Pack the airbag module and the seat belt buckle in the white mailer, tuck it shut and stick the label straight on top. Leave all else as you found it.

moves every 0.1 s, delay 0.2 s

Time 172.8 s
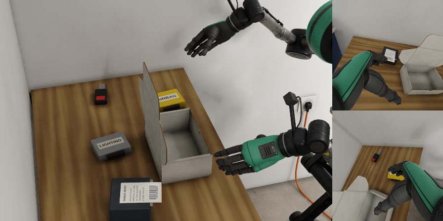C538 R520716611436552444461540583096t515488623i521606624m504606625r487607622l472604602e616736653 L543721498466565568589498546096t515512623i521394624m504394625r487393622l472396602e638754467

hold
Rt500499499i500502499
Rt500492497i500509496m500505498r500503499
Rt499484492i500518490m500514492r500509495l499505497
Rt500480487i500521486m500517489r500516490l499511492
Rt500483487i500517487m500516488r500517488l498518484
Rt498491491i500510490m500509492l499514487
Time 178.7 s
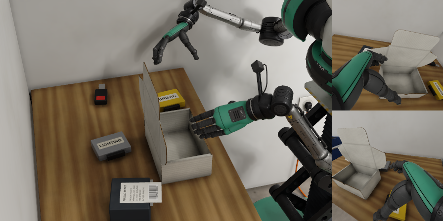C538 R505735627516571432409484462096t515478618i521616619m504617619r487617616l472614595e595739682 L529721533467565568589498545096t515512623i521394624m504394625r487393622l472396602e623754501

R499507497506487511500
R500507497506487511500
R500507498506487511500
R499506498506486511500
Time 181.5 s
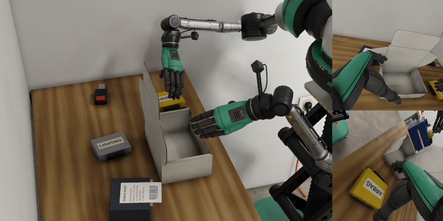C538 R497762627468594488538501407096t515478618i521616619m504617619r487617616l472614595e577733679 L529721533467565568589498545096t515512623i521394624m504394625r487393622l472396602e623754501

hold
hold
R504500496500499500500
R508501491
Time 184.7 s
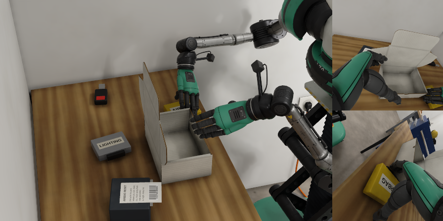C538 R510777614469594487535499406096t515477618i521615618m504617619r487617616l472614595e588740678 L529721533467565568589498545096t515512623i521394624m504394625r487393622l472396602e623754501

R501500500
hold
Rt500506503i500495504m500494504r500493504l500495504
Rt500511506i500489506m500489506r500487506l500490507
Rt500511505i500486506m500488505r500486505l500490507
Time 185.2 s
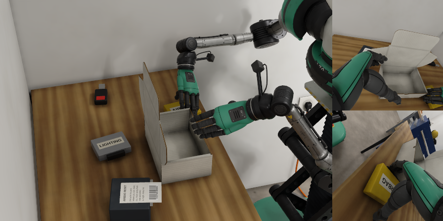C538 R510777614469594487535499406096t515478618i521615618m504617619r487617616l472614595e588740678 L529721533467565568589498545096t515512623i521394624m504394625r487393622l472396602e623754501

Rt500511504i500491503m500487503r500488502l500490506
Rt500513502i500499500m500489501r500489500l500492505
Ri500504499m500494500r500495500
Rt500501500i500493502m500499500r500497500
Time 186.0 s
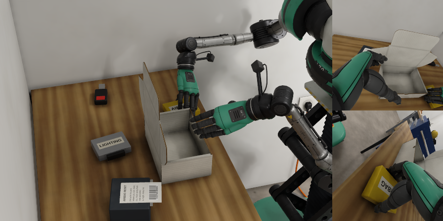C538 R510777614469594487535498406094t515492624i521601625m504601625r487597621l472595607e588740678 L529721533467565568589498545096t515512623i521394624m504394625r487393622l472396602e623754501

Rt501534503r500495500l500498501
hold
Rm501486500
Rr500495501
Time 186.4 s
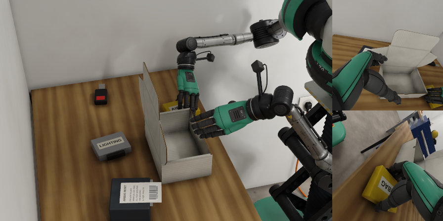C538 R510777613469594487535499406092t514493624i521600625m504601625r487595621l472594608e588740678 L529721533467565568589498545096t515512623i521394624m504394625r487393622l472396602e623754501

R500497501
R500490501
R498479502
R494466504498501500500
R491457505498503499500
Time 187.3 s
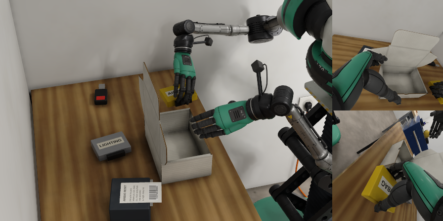C538 R507758615470594486532496405093t516493624i521600624m504601625r487594622l472593608e582735679 L529721533467565568589498545096t515512623i521394624m504394625r487393622l472396602e623754501

R507476452500502500500t499533503i500480502r501497500
R506484449500503501500
R503493448500503501500
R500501447501502501500
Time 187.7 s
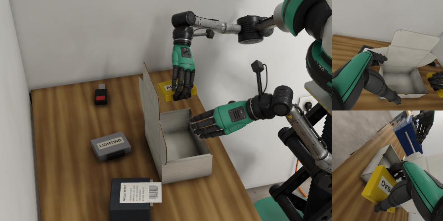C538 R507745600470594486528495404093t516493624i521600624m504601625r487594622l472593608e572734674 L529721533467565568589498545096t515512623i521394624m504394625r487393622l472396602e623754501

R498508447501502501500
R497512450501502501500
R497513454500502502500
R497510463500502502500
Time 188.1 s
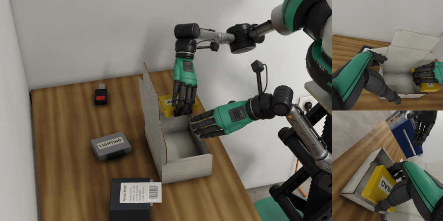C538 R507745577469594489524497403093t516492624i521600624m504601625r488595622l472593608e563736660 L529721533467565568589498545096t515512623i521394624m504394625r487393622l472396602e623754501

R498507476
R499504487
Rt498533503
hold
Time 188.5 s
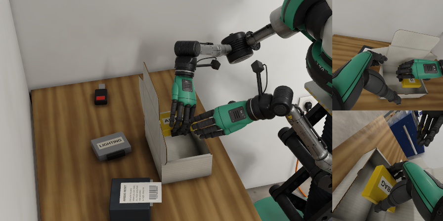C538 R505749561467594491522499402093t516492624i521600624m504601625r488595622l472593608e559738649 L529721533467565568589498545096t515512623i521394624m504394625r487393622l472396602e623754501

hold
hold
R500505500500501500500
R500511501500502500500
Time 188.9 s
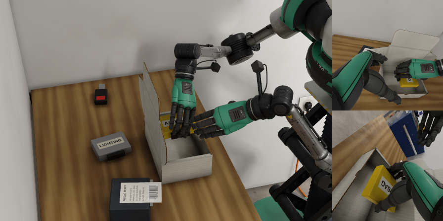C538 R505750560467594491522498402093t515492624i521600625m504601625r488595622l472593608e559738648 L529721533467565568589498545096t515512623i521394624m504394625r487393622l472396602e623754501

R501519501500502500500
R501524501
R500527500
R500527500
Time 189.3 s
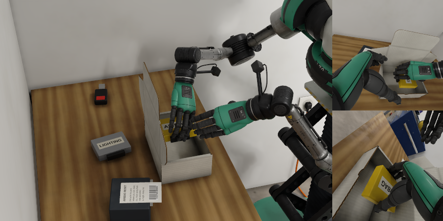C538 R505755560467594492520498402093t515492624i521600625m504601625r488595622l472593608e561740649 L529721533467565568589498545096t515512623i521394624m504394625r487393622l472396602e623754501

R500524500
R500521500
R501518500
R501516500e507506498
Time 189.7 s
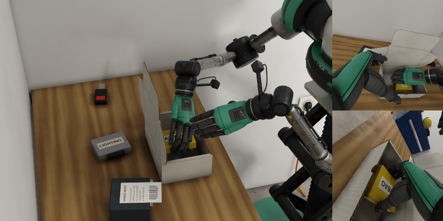C538 R505767560467594492520498402093t515492624i521600625m504601625r488595622l472593608e564743650 L529721533467565568589498545096t515512623i521394624m504394625r487393622l472396602e623754501

R500512500
R500509501
hold
R501500500
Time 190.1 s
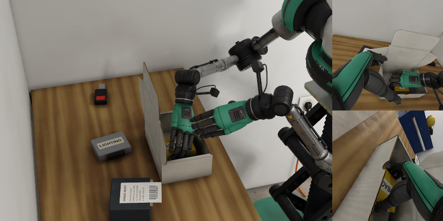C538 R505774560467594492520498402093t515492624i521600625m504601625r488595622l472593608e567745649 L529721533467565568589498545096t515512623i521394624m504394625r487393622l472396602e623754501

hold
Rt500533503i499481502
R500500500t500524503i499486502m500490500r500497500
Rt500508502i500495501m500497500r500499500
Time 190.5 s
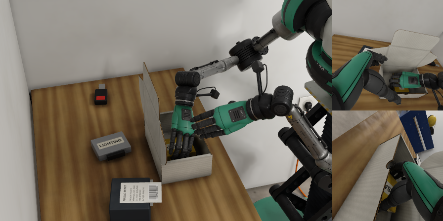C538 R505775560467594492520498402093t515492624i521600625m504601625r488595621l472593608e567745649 L529721533467565568589498545096t515512623i521394624m504394625r487393622l472396602e623754501

Rt500499500i500501500m500501500r500501500
Rt500499499i500501500m500501500r500502500l500501499
Rt500499499i500502500m500502500r500503500l500502499
Rt499497498i500502500m500502500r500503500l500503499
Rt500494497i500505499m500506499r500506500l499507497
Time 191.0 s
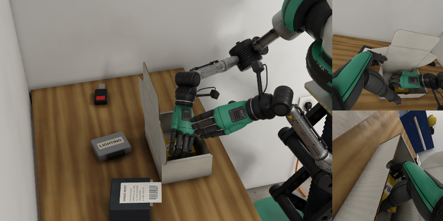C538 R505776560467594492520498402096t515490624i522602624m504603625r488596621l473593608e567745649 L529721533467565568589498545096t515512623i521394624m504394625r487393622l472396602e623754501

Ri500507498m500506499r500511499l500507497
Ri499505498r500510499l499512493
Rt500500501i499502499r500507499
R500499500r500503499
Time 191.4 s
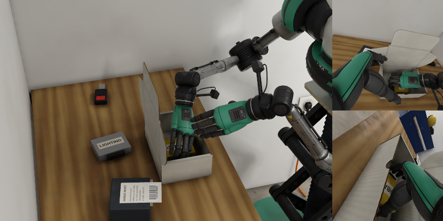C538 R505775560467594492520498402096t515485621i522609623m504608624r488605621l473598605e567745649 L529721533467565568589498545096t515512623i521394624m504394625r487393622l472396602e623754501

R500493500t500501501
R500486500
R500476500l500502499
R500467500
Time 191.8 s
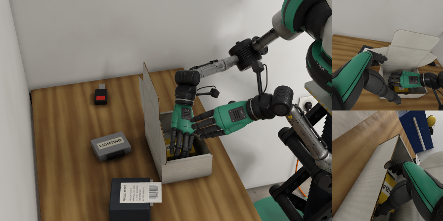C538 R505773560467594492520498402096t515485622i521609622m504609624r488610620l472604602e567745649 L529721533467565568589498545096t515512623i521394624m504394625r487393622l472396602e623754501

R500459501500501500500 L499500496502499501500
R500454503500503499500l499503498 L498501491504498503500
R500453513499507498500 L496502483507498506500
R499455524498512496500 L493502476510497509500
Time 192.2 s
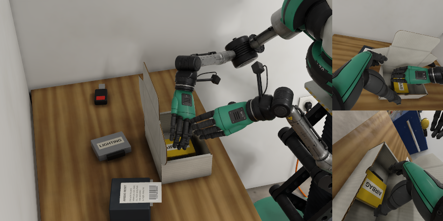C538 R505758561467594492519498402096t515485622i521609622m504609624r488610620l472606601e563742649 L528721532466563569589498546096t515512623i521394624m504394625r487393622l472396602e624754501

R497463536498516495500l500501499 L492503472513495510500
R497473544498517495500 L492506471514494511500e522508505
R497482549497518495500 L493506471514494512500e523505499
R496486551497518495500l500502499 L493506470514494511500e518504503
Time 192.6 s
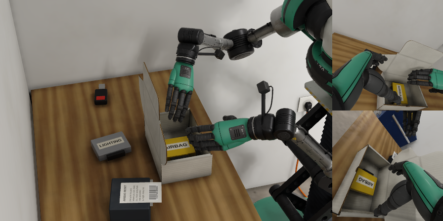C538 R504741573471595495499494400096t515485622i521609622m504609624r488610620l472605601e561737654 L525722521455546576586501551096t515512623i521394624m504394625r487393622l472396602e630757504

R494489551498518495500l500502499e518496527 L493506472513495510500e511503508
R491493551498518495500 L493506476512495510500e509502505
R488498550498518495500l499502498 L495504482509496507500e506502501
R485501549499518496500 L497502488505497504500e503501502
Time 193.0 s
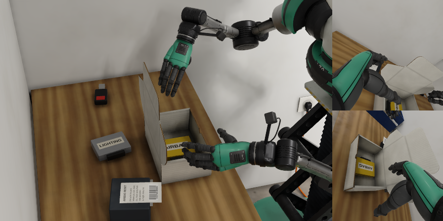C538 R503735595476597497472491405096t515485622i521609622m504609624r488610620l472606601e568735668 L521724509443522579582504558096t515512623i521394624m504394625r487393622l472396602e638759505

R479504547500519496500 L499501495503499502500
R474508545500519497500l500502499 L500500499
R469514540500519498500l500502499
R465517535501518499500
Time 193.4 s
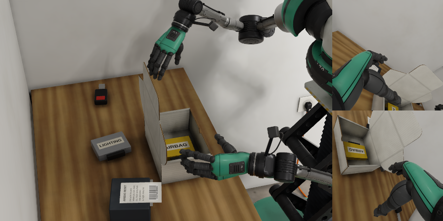C538 R496736616482598501446491416096t515485622i521609622m504609624r488610620l472605602e575734676 L520724504440513579580504560096t515512623i521394624m504394625r487393622l472396602e640759505

R460518528502518500500l499502499
R457518521503519500500
R455518513503519501500
R454518507504519501500
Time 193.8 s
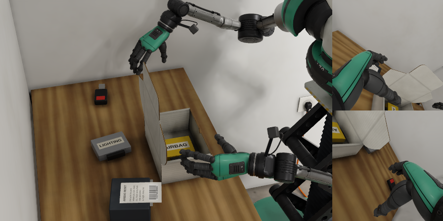C538 R480743631485599506425493434096t515485622i521609622m504609624r488610620l472607600e574733676 L520724504440513579580504560096t515512623i521394624m504394625r487393622l472396602e640759505

R453517502504518502500
R452516498504518502500
R451516497504518502500
R452517496505518502500
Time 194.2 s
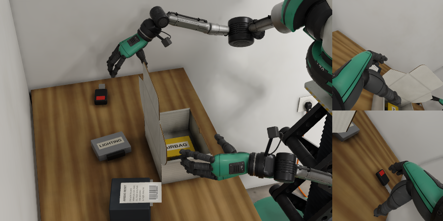C538 R460750635488598514409495458096t515485622i521609622m504609624r488610620l471608600e564732667 L520724504440513579580504560096t515512623i521394624m504394625r487393622l472396602e640759506

R458517497505517502500
R465515497504515503500
R476512499503511503500
R487508499502507502500
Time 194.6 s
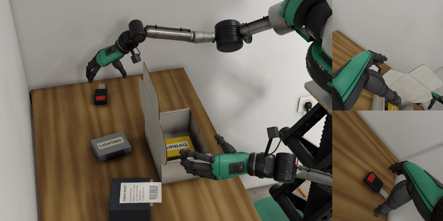C538 R441758635493597522401496483096t515485622i521609622m504609624r488610620l471608600e551726651 L519724504440513579580504560096t515512623i521394624m504394625r487393622l472396602e640759506

R495503499
hold
hold
R500500500
